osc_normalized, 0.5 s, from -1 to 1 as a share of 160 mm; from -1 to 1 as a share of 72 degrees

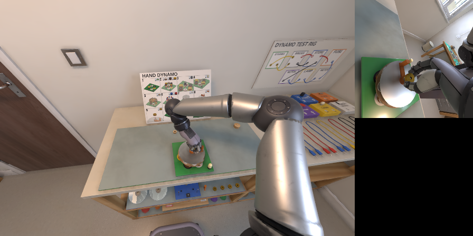R 409 -114 91, 1 0 -100, -79 -62 0, 20, tips 13 24 104, 20 56 105, 6 56 105, -9 37 46. Base. Camera 132 -12 544, 72 -9 -69, -13 -99 0

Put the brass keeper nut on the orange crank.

[-0.003, -0.003, -0.001, 0.009, -0.001, -0.500, 0.89, 0.000, 0.000, 0.000, 0.000, 0.000, 0.000, 0.000, 0.000, 0.000, 0.000, 0.000, 0.000, 0.000, 0.000, 0.000]
